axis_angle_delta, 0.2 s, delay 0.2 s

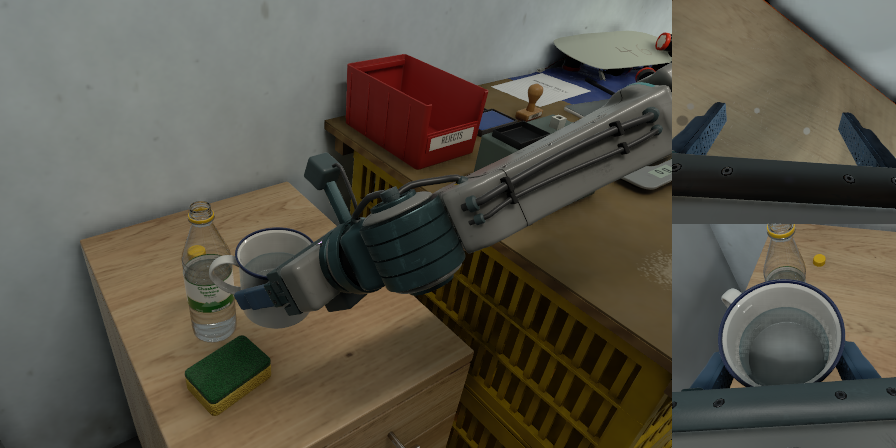R 454 -699 179, 23 -73 -64, -95 -30 0, 81. L 711 237 438, 45 0 -89, 44 -87 22, 110. Camera 658 -304 569, -47 -67 -58, -83 55 5

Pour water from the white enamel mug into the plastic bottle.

right position: 9.1 -3.2 3.4; rotation: 0.57 -0.41 -0.72 10.0; gripper: 7.1
left position: 0.0 0.0 0.0; rotation: -0.94 -0.35 0.00 0.1
